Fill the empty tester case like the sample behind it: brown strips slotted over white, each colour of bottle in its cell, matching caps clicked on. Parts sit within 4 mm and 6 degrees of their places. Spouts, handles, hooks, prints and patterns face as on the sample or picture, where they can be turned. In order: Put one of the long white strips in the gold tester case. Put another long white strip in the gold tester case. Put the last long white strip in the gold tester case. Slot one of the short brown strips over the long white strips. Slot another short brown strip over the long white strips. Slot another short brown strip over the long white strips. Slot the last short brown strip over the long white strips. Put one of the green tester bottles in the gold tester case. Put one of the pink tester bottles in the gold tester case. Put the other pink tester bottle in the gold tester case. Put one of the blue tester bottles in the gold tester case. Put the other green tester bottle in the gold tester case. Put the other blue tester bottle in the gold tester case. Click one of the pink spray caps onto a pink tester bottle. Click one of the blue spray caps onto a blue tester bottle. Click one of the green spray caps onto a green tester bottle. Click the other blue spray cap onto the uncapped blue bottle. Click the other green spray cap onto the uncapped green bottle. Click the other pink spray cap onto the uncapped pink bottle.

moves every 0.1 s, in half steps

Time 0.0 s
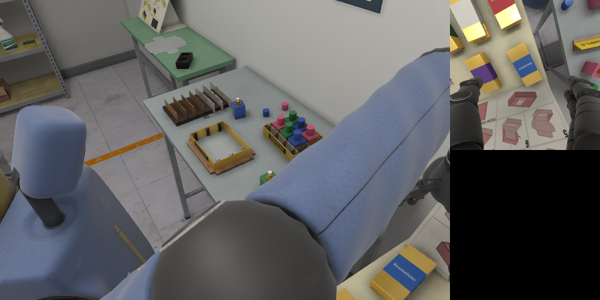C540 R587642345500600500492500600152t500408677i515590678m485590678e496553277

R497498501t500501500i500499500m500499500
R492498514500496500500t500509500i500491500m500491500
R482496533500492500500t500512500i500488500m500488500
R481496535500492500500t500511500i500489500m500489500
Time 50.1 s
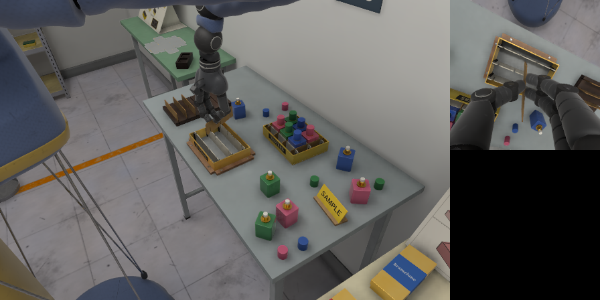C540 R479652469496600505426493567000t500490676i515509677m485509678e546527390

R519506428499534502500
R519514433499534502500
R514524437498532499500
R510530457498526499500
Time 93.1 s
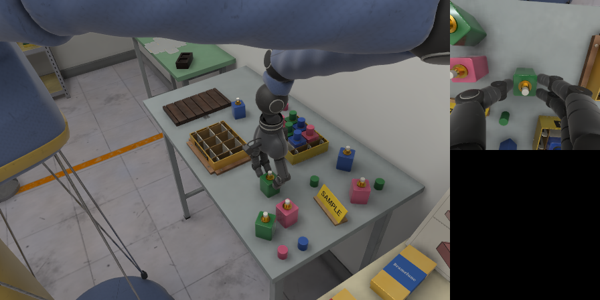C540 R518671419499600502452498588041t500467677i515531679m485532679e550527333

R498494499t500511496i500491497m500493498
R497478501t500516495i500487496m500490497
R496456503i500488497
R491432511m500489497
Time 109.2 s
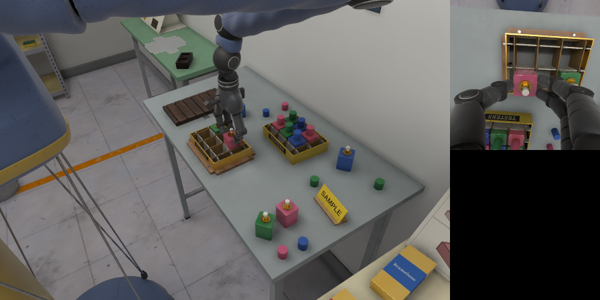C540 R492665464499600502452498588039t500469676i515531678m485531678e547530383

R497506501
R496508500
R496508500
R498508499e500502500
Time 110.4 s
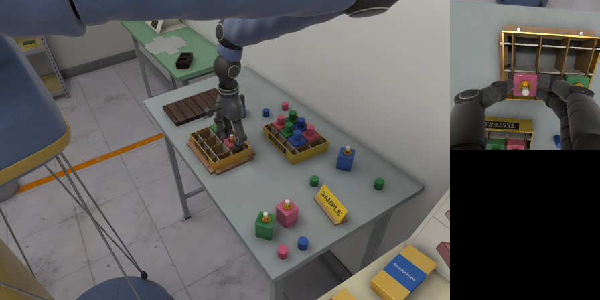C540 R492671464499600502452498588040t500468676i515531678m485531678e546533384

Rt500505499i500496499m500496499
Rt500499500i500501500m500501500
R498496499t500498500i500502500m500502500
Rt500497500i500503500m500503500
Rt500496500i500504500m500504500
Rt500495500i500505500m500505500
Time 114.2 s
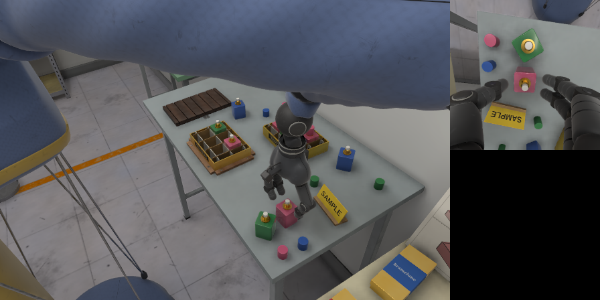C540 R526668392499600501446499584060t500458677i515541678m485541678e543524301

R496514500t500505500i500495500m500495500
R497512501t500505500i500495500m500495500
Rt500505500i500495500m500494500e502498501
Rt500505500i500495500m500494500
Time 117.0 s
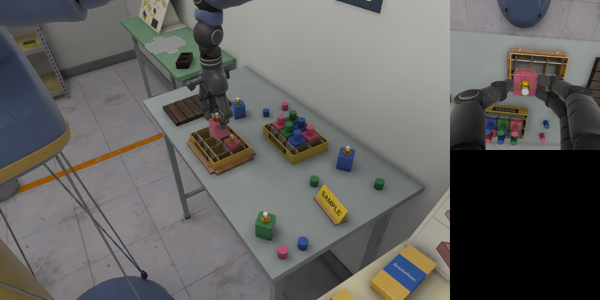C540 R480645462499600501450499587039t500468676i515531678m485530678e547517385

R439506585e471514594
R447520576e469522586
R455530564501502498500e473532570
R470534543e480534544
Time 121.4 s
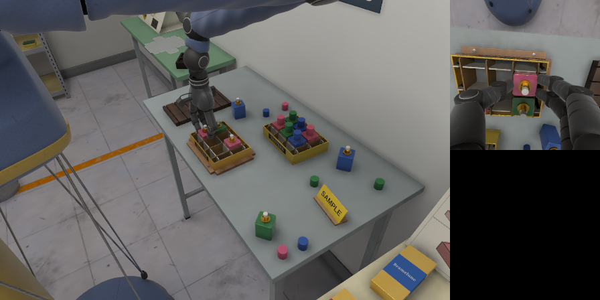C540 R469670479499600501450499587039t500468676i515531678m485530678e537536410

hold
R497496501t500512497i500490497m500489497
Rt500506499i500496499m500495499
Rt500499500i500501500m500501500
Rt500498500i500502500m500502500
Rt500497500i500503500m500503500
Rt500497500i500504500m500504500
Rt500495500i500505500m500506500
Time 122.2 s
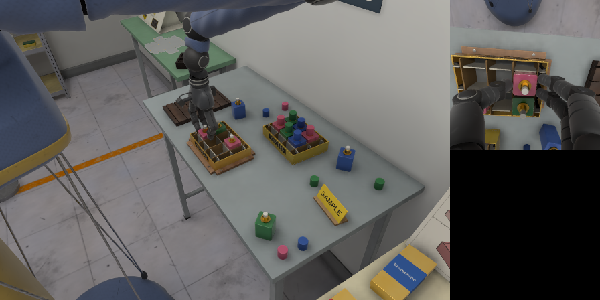C540 R469670479499600501450499587046t500465677i515534678m485533679e537535410

Rt500496500
Rm500503500
R498494499t500497500i500503500m500503500
R498476499t500490500i500510500m500510500
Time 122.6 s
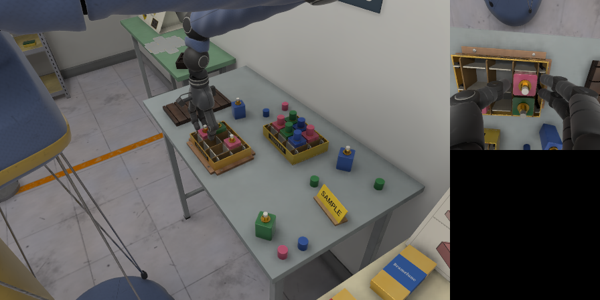C540 R469670479499600501450499587054t500461677i515538678m485538679e537535410

R498456499
R503442499500498500500
R512440495500496500500e512458482
R537452486500492500500e520456463
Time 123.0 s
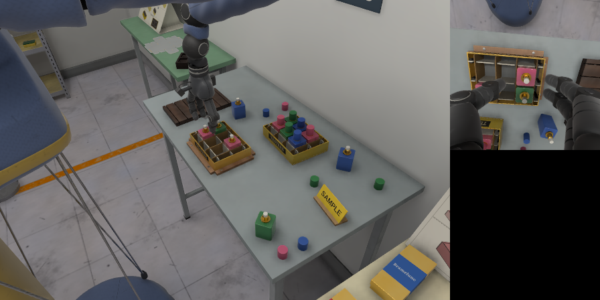C540 R471659479499600501449498586072t500452677i515547678m485547679e539528408

R563468478498488499500
R583482470498486499500
R591490468500486500500
R594496467500486500500e527486419
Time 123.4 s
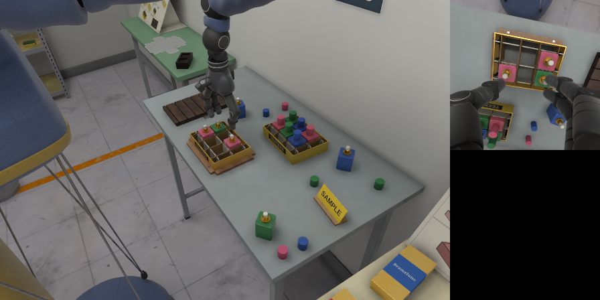C540 R488654473499600501441498580073t500451677i515547678m485547679e545522393

R595498465500484500500e522482428
R595500465500484500500e518484430
R595502465498484499500e515492435
R597496469501484498500e513484439
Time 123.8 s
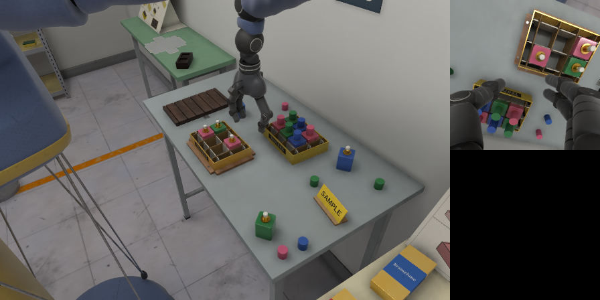C540 R510654465498600501431498572073t500451677i515547678m485547679e549518378

R595500465501486498500
R594496467501486498500
R593502464499484497500
R595500465499484497500e505490457
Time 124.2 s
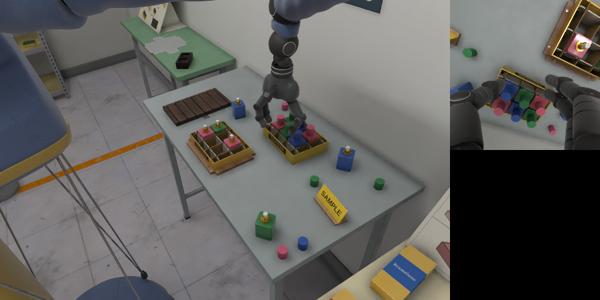C540 R532655457498600501423498563073t500451677i515547678m485547679e551516365

R594498467500484500500e503490461
R595498468500486500500e504490463
R595500465501486498500
R596496466501484498500
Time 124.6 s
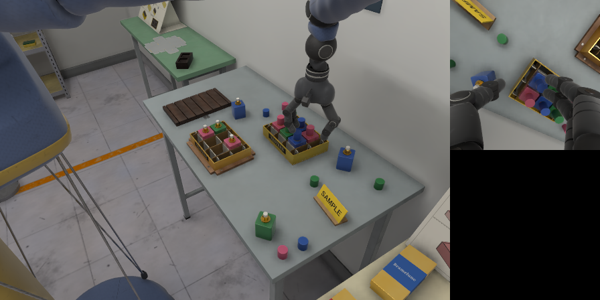C540 R554655450498600501416497554073t500451677i515547678m485547679e552513356

R593502464499484497500
R586502468499486497500e500498491
R576506474501488498500
R558510482501490498500
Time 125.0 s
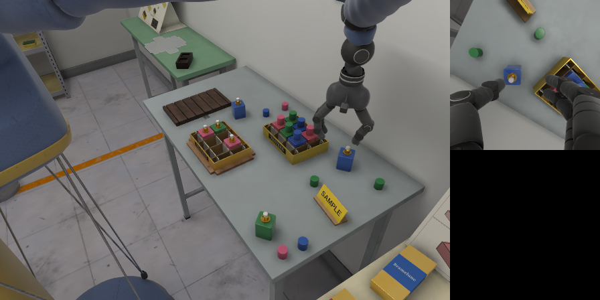C540 R574657443498600501410497544073t500451677i515547678m485547679e552512352

R536514485499494497500
R515506494499498497500
hold
R497496501
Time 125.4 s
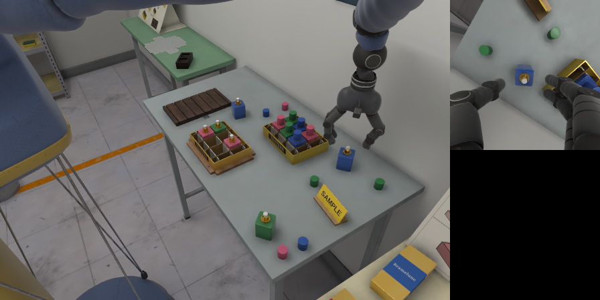C540 R579659441498600501409498541073t500451677i515547678m485547679e552514353

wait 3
R497496501
hold
hold
R496512503t500505500i500495500m500495500
R496530503
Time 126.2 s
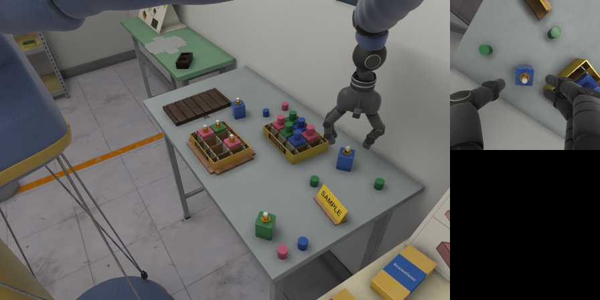C540 R579660441498600501409498541072t500452677i515547678m485547679e552515353

R497536501t500505500i500495500
R498532499t500505500i500495500m500495500e501522519
R498524499t500505500i500495500m500495500
R497520498t500505500i500495500m500494500
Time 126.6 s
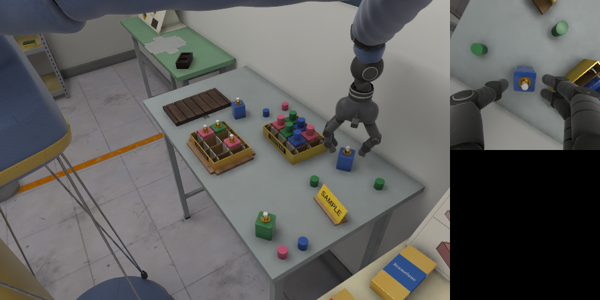C540 R579668441498600500409498541059t500459677i515540678m485541679e552518356

R497516498t500505500i500495500m500494500
R496510500t500505500i500495500m500494500
R497504501t500505500i500495500m500494500
Rt500505500i500495500m500494500
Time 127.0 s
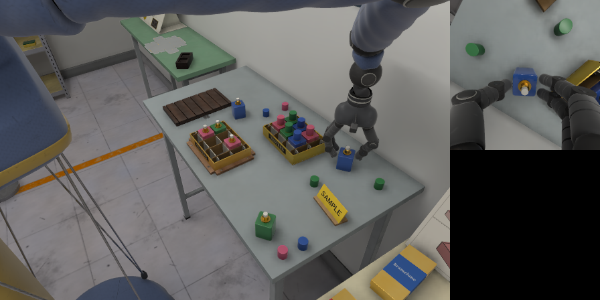C540 R579671441498600501409498541047t500464677i515535678m485534679e552521357

Rt500506500i500495500m500494500
Rt500506500i500495500m500494500
Rt500501500i500499500m500498500
R496496500t500506498i500496499m500494498
R496492500t500511497i500492498m500490497
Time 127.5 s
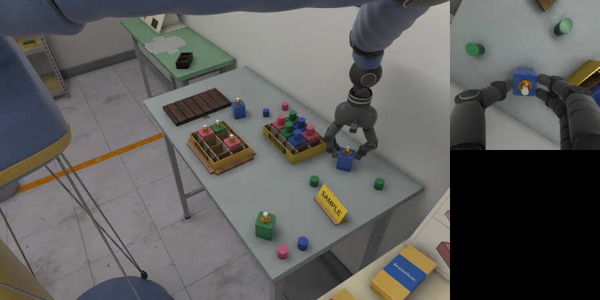C540 R579671441499600501409498541042t500467677i515532678m485531679e552521357

R497474501500502500500t500516495i500489497m500488496
R496450500500506500500
R488424500500510500500i500489497m500487496e502464483
R479406505500512500500
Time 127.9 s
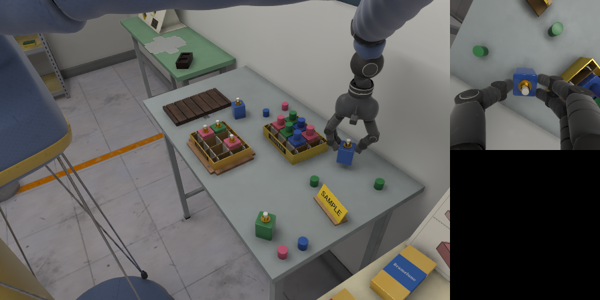C540 R578662441499600501411498545039t500468677i515531678m485530678e552515353

R461402508500514500500
R441414508499516502500
R421436511499516502500e499476490
R406458517497514501500e499486506
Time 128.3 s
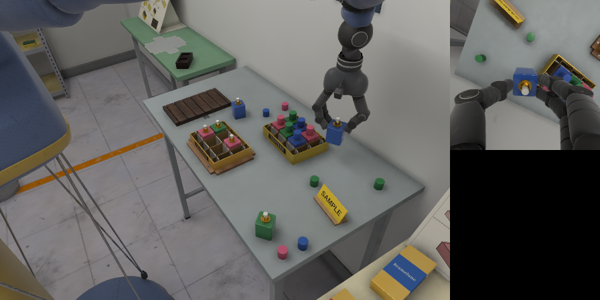C540 R566644443499600502417498555039t500468677i515531678m485530678e552507347

R396478518497514501500e500498512
R393490521500516500500e500506516
R391496520499516502500e501508523
R393498516499516502500e501514523
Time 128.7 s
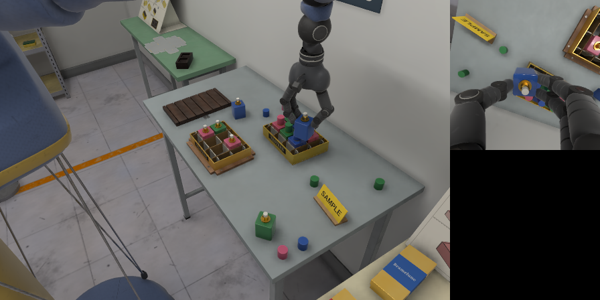C540 R543642447499600501424499565039t500468677i515531678m485530678e552507351

R395496517502516501500e500510525
R392496518501514503500e499510534
R391494520499514502500e499514543
R392498518499516502500e498516545
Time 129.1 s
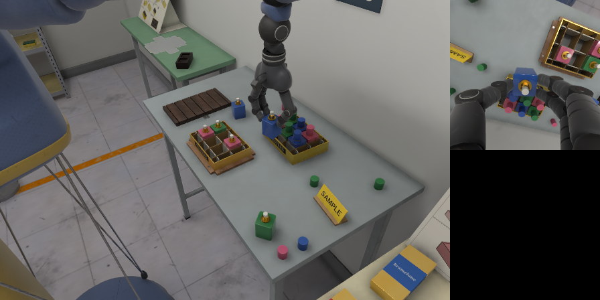C540 R520642451499600501432499574039t500468677i515531678m485530678e551509359

R393498516499516502500e496514548
R393496516500516500500e495512554
R393504516500516500500e493514562
R396514518501514503500
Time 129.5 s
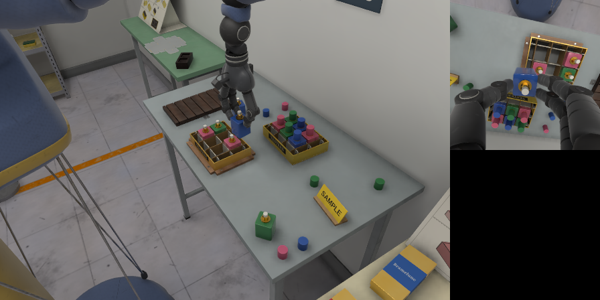C540 R496643455500600501442499582039t500468677i515531678m485530678e550511373

R412532515501512503500
R432542511500512500500
R459544505500510500500
R480538503500508500500e499530511
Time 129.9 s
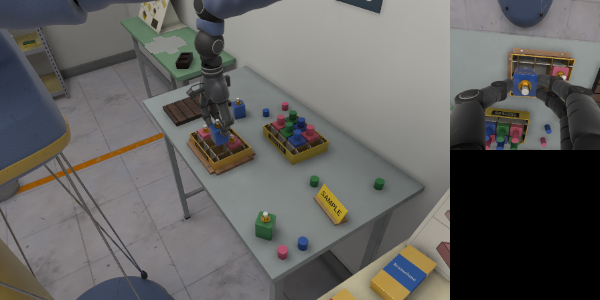C540 R482652458500600501450499586039t500468677i515531678m485530678e547520385

R493520501e499516502
Re501508494
hold
hold
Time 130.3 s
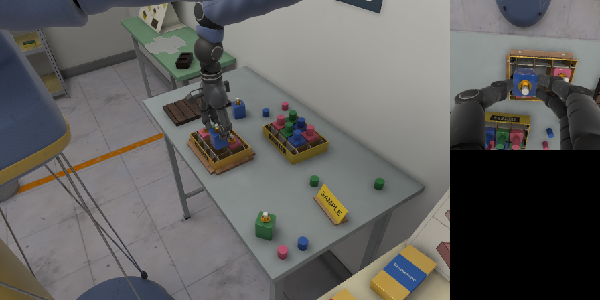C540 R481655458500600501451499587039t500468677i515531678m485530678e547522386

R497498501
R497500501499500502500
R496502500498498503500
R496504500
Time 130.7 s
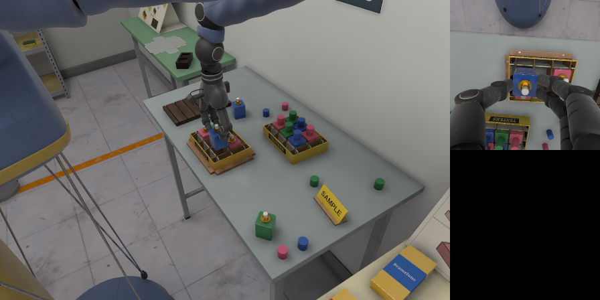C540 R481656458498600501451499587039t500468677i515531678m485530678e547523386

R497506501
R497508501
R497508501
R497508501e500502500
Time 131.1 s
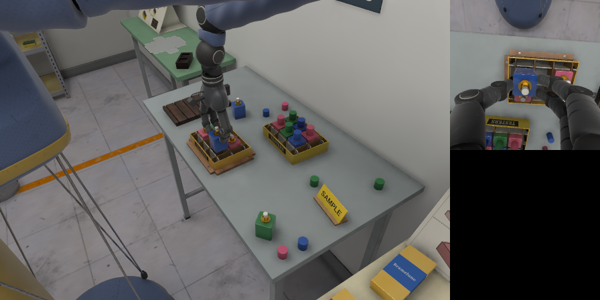C540 R481658458498600500451499587039t500468677i515531678m485530678e547525386

R496508500
R496506500
R497506498
R498508499
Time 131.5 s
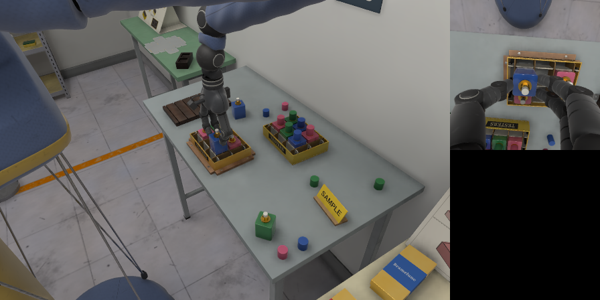C540 R481660458498600500451499587039t500468677i515531678m485530678e547525387

R497508501
R497506501
R497506501
R497508501
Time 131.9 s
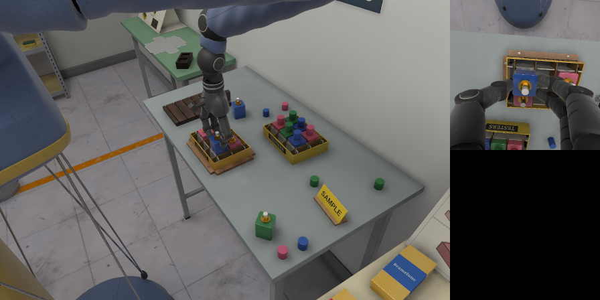C540 R481663458498600500451499587039t500468677i515531678m485530678e546527387

R496508500
R496508500
R497508501
R497508501
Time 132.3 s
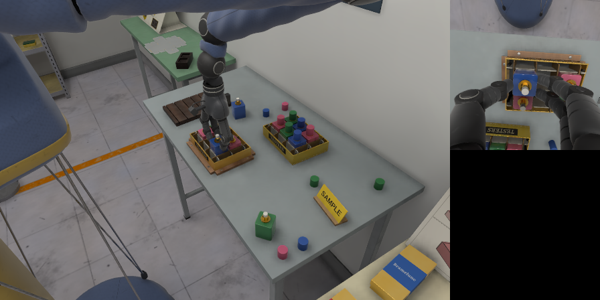C540 R481666458498600500451499587039t500468677i515531678m485530678e546529387

R497506501
R497506501
R497506498
R497508498
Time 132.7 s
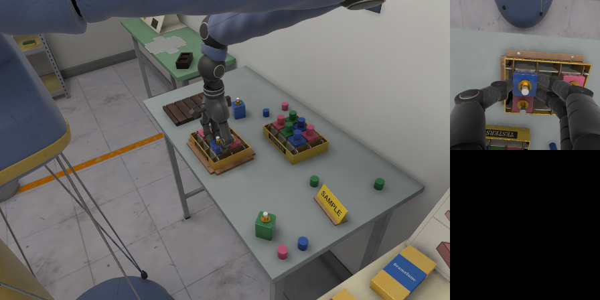C540 R481668458498600500450499587039t500468677i515531678m485530678e546531388

R497508501
R497508501
R497508501
hold
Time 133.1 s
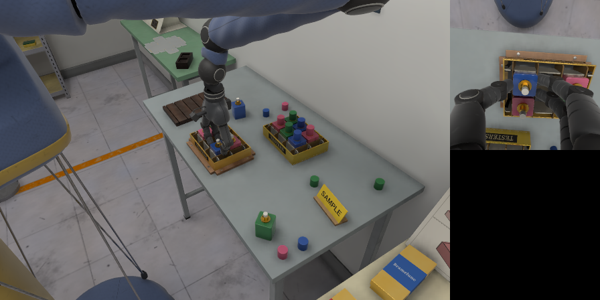C540 R481671458498600500450499587039t500468677i515530678m485530678e546533388

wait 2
Rt500509497i500493498m500493498
Rt500502500i500499500m500499500
Rt500499500i500501500m500501500
Rt500498500i500503500m500503500
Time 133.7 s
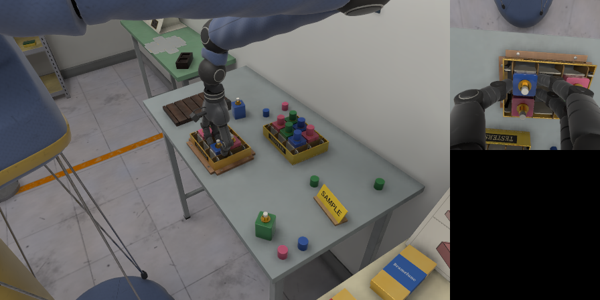C540 R481671458498600500450499587043t500466677i515532678m485531679e546533388

Rt500497500i500504500m500504500
Rt500494500i500506500m500507500
Rm500505500
Rt500497500i500503500
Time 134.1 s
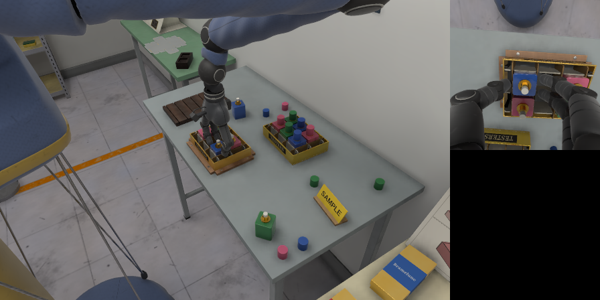C540 R481670458498600501450499587054t500461677i515537678m485537679e546533388

R498494499t500498500i500503500m500503500
R498476499t500490500i500510500m500510500e502484497
R497456498e506466494
R498442495500498500500
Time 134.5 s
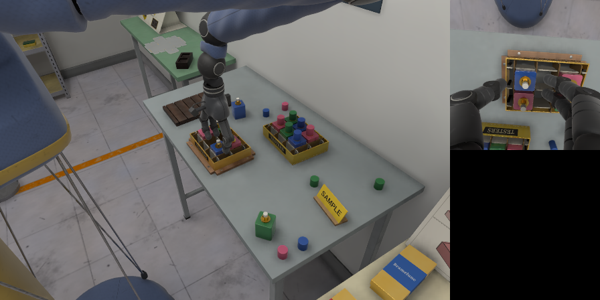C540 R481664458498600501450498587070t500452677i515545678m485545679e546529387

R502440488500494500500
R511454467500490500500
R521470441500486500500
R528486420500480500500e517482411
